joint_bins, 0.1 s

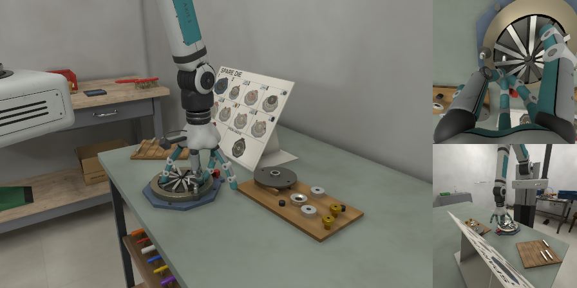R joints 13 47 117 -1 16 -32, 484 -97 44, 0 0 -100, 94 33 0, 5, tips 0 -10 147, 89 -29 145, 6 8 147, -6 8 147, -90 -29 144. Torso joints 857. Base. Camera -108 -552 433, 76 53 -37, 56 -83 -3

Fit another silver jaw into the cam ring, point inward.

128 128 128 128 128 128 7 128 126 128 128 128 128 128 130 128 127 129 128 128 128 128 128 128 128 128
